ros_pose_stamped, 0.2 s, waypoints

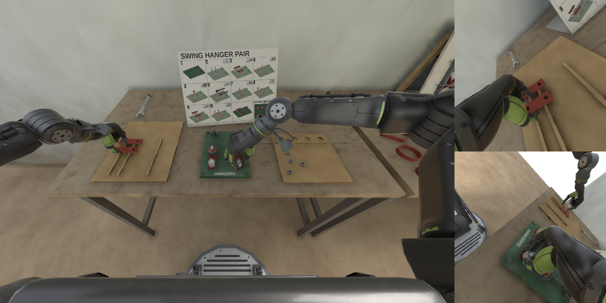R 411 -40 31, 1 0 -100, -17 99 0, 13, tips 15 32 124, 24 58 125, 6 62 125, -10 43 56, -22 42 51. L 483 400 36, 3 0 -100, -100 0 -3, 21, tips 15 -21 125, 15 -72 125, 6 -43 74, -10 -40 66, -21 -39 60. Base. Head 0 50. Camera 99 1 463, 64 0 -77, 0 -100 0
right_pose: {position: {x: 0.4109, y: -0.0400, z: 0.0307}, orientation: {x: -0.084, y: 0.996, z: -0.001, w: 0.005}}
right_gripper: {position: 0.0128}
right_thumb: {thumb_x: 0.0146, thumb_y: 0.0319, thumb_z: 0.1241}
right_index: {index_x: 0.0240, index_y: 0.0578, index_z: 0.1251}
right_middle: {middle_x: 0.0060, middle_y: 0.0617, middle_z: 0.1250}
right_ring: {ring_x: -0.0100, ring_y: 0.0431, ring_z: 0.0558}
right_little: {little_x: -0.0220, little_y: 0.0418, little_z: 0.0509}
left_pose: {position: {x: 0.4829, y: 0.4002, z: 0.0359}, orientation: {x: -0.707, y: 0.708, z: -0.011, w: 0.012}}
left_gripper: {position: 0.0211}
left_thumb: {thumb_x: 0.0147, thumb_y: -0.0214, thumb_z: 0.1246}
left_index: {index_x: 0.0152, index_y: -0.0718, index_z: 0.1252}
left_middle: {middle_x: 0.0059, middle_y: -0.0432, middle_z: 0.0740}
left_ring: {ring_x: -0.0099, ring_y: -0.0399, ring_z: 0.0662}
left_little: {little_x: -0.0214, little_y: -0.0389, little_z: 0.0597}
base: {forward: 0.0000, left: 0.0000, turn_left: 0.000}
head: {pan: -0.001, tilt: 0.871}

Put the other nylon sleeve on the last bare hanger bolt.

right_pose: {position: {x: 0.4110, y: -0.0400, z: 0.0305}, orientation: {x: -0.084, y: 0.996, z: -0.002, w: 0.005}}
right_gripper: {position: 0.0000}
right_thumb: {thumb_x: 0.0146, thumb_y: 0.0399, thumb_z: 0.1221}
right_index: {index_x: 0.0230, index_y: 0.0548, index_z: 0.1241}
right_middle: {middle_x: 0.0064, middle_y: 0.0560, middle_z: 0.1233}
right_ring: {ring_x: -0.0102, ring_y: 0.0433, ring_z: 0.0557}
right_little: {little_x: -0.0215, little_y: 0.0416, little_z: 0.0514}
left_pose: {position: {x: 0.4829, y: 0.4004, z: 0.0357}, orientation: {x: -0.707, y: 0.707, z: -0.011, w: 0.012}}
left_gripper: {position: 0.0209}
left_thumb: {thumb_x: 0.0145, thumb_y: -0.0212, thumb_z: 0.1241}
left_index: {index_x: 0.0149, index_y: -0.0720, index_z: 0.1252}
left_middle: {middle_x: 0.0058, middle_y: -0.0431, middle_z: 0.0741}
left_ring: {ring_x: -0.0099, ring_y: -0.0399, ring_z: 0.0663}
left_little: {little_x: -0.0212, little_y: -0.0390, little_z: 0.0598}
base: {forward: -0.0001, left: 0.0001, turn_left: 0.000}
